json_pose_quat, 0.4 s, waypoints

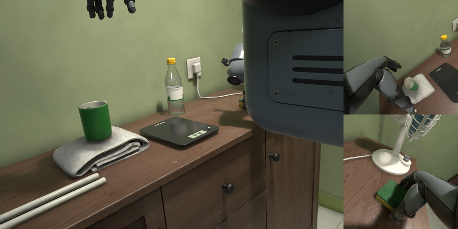R 579 -569 26, 21 -5 -98, -22 -98 0, 67, tips 17 0 124, 27 85 125, 6 82 125, -16 83 121. L 604 -52 384, 0 0 -100, -100 0 0, 96, tips 17 13 122, 29 -106 123, 6 -107 125, -18 -107 121. Camera -27 343 342, 73 -61 -30, -66 -74 -11
{"right": {"position": [0.579, -0.569, 0.026], "rotation": [0.014, 0.988, -0.108, 0.109], "gripper": 0.067, "thumb": [0.017, 0.000, 0.124], "index": [0.027, 0.085, 0.125], "middle": [0.006, 0.082, 0.125], "ring": [-0.016, 0.083, 0.121]}, "left": {"position": [0.604, -0.052, 0.384], "rotation": [0.000, 0.707, -0.707, 0.000], "gripper": 0.096, "thumb": [0.017, 0.013, 0.122], "index": [0.029, -0.106, 0.123], "middle": [0.006, -0.107, 0.125], "ring": [-0.018, -0.107, 0.121]}}

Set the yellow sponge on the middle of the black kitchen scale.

{"right": {"position": [0.579, -0.569, 0.025], "gripper": 0.060, "thumb": [0.017, 0.008, 0.124], "index": [0.027, 0.081, 0.125], "middle": [0.006, 0.081, 0.125], "ring": [-0.016, 0.081, 0.121]}}
